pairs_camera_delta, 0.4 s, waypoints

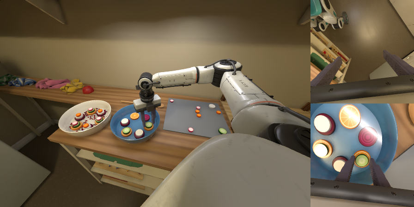R -38 110 597, 0 79 61, 90 -26 34, 45. L -487 222 -107, 0 79 61, -73 42 -54, 128. Base. Head -43 38. Camera 1345, 0 -79 -61

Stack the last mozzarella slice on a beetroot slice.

R: position x=+31 y=-46 z=-20 rotation rx=+0.1 ry=-0.3 rz=-0.2 | L: position x=+0 y=+0 z=+0 | base forward=+0 left=+0 turn_left=+0.0 | head pan=+0.1 tilt=+0.0
